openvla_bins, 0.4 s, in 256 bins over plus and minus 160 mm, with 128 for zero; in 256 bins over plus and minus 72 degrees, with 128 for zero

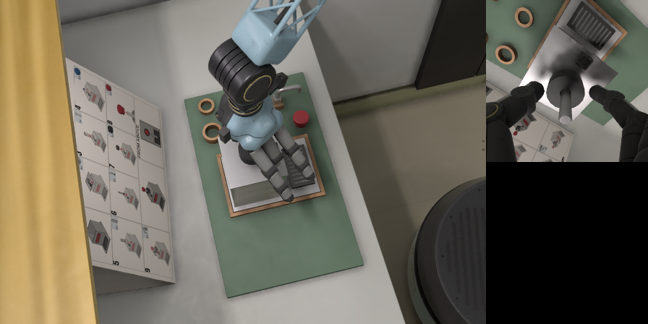R 17 -29 1260, 7 41 91, 71 62 -34, 62, tips 0 -44 176, 30 123 158, 0 41 178, -30 125 157. Camera 1307, -7 -41 -91

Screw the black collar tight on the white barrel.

128 128 128 128 127 127 103 128 128 128 128 128 128 128 128 128 128 128 128
